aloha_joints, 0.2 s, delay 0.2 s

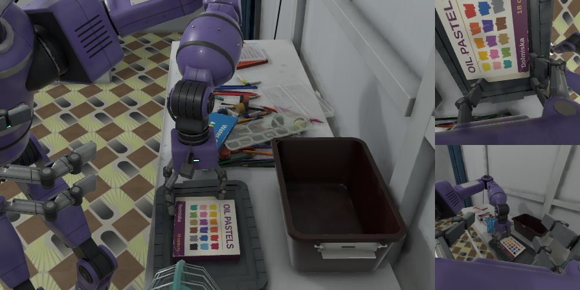R joints 66 48 13 114 -56 77 -19, 493 -69 364, -7 100 -7, 98 6 -17, 128. L joints -48 129 70 125 -85 67 22, 447 214 32, 0 0 -100, -66 -75 0, 95. Torso joints 368. Camera 960 -269 693, -55 59 -59, 73 68 0
[-0.829, 2.256, 1.217, 2.186, -1.480, 1.163, 0.389, 0.74, 1.147, 0.830, 0.233, 1.993, -0.984, 1.341, -0.332, 1.00, 0.368]

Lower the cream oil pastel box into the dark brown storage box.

[-0.801, 2.243, 1.226, 2.189, -1.450, 1.191, 0.378, 0.70, 1.147, 0.830, 0.233, 1.994, -0.983, 1.340, -0.332, 1.00, 0.368]
